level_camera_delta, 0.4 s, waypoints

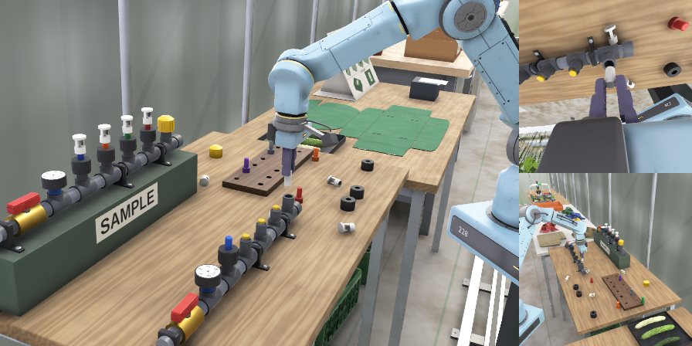R 79 435 1107, 0 100 0, 40 0 92, 14. Base. Camera 571, 2 37 93, 100 -5 0

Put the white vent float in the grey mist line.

R499505498500500500497 B500500500
